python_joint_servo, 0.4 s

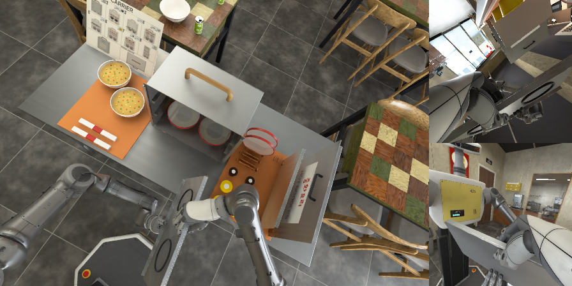R joints 72 46 -48 96 146 -93 -36, 473 -73 322, -58 0 -82, -42 85 30, 0, tips 17 41 133, 26 57 135, 8 55 132, -11 52 130. L joints 46 28 -91 80 -126 -81 3, 457 -31 187, 6 -6 100, -24 97 7, 16, tips 15 -29 134, 25 -61 136, 6 -61 135, -11 -62 132. Torso joints 750. Base. Camera 482 -33 1077, 36 7 -93, 59 -79 17
right.servo_j([1.261, 0.806, -0.833, 1.678, 2.554, -1.622, -0.632])
right.gripper.move(0.000)
right.move_thumb(0.017, 0.041, 0.133)
right.move_index(0.026, 0.057, 0.135)
right.move_middle(0.008, 0.055, 0.132)
right.move_ring(-0.011, 0.052, 0.130)
left.servo_j([0.809, 0.485, -1.597, 1.395, -2.205, -1.408, 0.050])
left.gripper.move(0.016)
left.move_thumb(0.015, -0.029, 0.134)
left.move_index(0.025, -0.061, 0.136)
left.move_middle(0.006, -0.061, 0.135)
left.move_ring(-0.011, -0.062, 0.132)
torso.move(0.750)
base.move(0.000, 0.000, 0.000)

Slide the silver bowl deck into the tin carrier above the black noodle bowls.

right.servo_j([1.262, 0.806, -0.832, 1.677, 2.555, -1.622, -0.633])
right.move_thumb(0.012, 0.078, 0.113)
right.move_index(0.021, 0.040, 0.127)
right.move_middle(0.005, 0.042, 0.124)
right.move_ring(-0.011, 0.047, 0.128)
left.servo_j([0.809, 0.485, -1.597, 1.396, -2.205, -1.408, 0.050])
left.gripper.move(0.001)
left.move_thumb(0.019, -0.061, 0.122)
left.move_index(0.022, -0.043, 0.128)
left.move_middle(0.006, -0.052, 0.131)
left.move_ring(-0.011, -0.058, 0.130)
